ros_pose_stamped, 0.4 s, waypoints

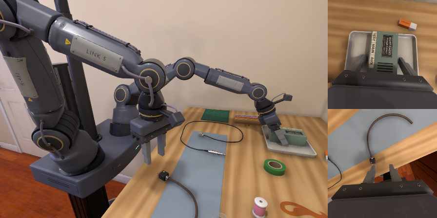R 391 -168 129, -6 3 -100, -39 -92 0, 40. L 784 257 25, 54 -1 -84, -2 -100 0, 96. Base. Camera 580 -518 413, -37 86 -35, 92 38 -5
right_pose: {position: {x: 0.3911, y: -0.1679, z: 0.1293}, orientation: {x: -0.979, y: 0.200, z: 0.030, w: 0.007}}
right_gripper: {position: 0.0398}
left_pose: {position: {x: 0.7842, y: 0.2572, z: 0.0250}, orientation: {x: 0.960, y: -0.010, z: 0.280, w: 0.003}}
left_gripper: {position: 0.0957}
base: {forward: 0.0000, left: 0.0000, turn_left: 0.000}

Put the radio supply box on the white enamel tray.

right_pose: {position: {x: 0.3909, y: -0.1677, z: 0.1295}, orientation: {x: -0.979, y: 0.200, z: 0.030, w: 0.007}}
left_pose: {position: {x: 0.7549, y: 0.2577, z: 0.0920}, orientation: {x: 0.960, y: -0.010, z: 0.280, w: 0.003}}
